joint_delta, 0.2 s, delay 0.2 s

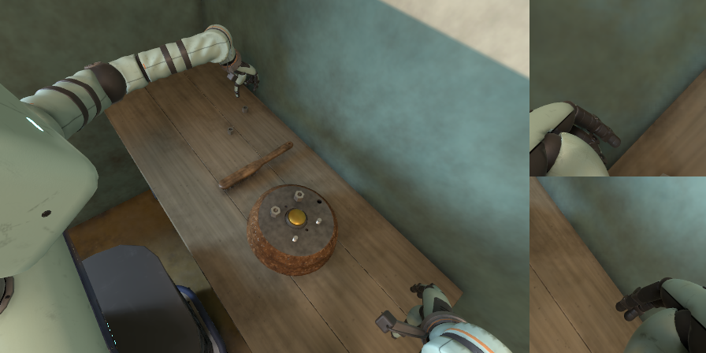R joints 40 77 -19 121 87 -84 63, 517 -301 133, 0 0 -100, 98 17 0, 81, tips 13 -8 104, 18 86 105, 3 86 106. L joints 57 60 -25 72 79 -76 34, 669 405 84, -1 0 -100, -100 1 1, 36, tips 12 -6 104, 12 -73 105, 6 -37 62. Torso joints 163. Base. Camera 233 -165 632, 41 40 -82, 78 -61 10

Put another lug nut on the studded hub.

Rt501500500i500500500m500499500 L483489498495481527489482t500486500i500512500m500500500 B500500500
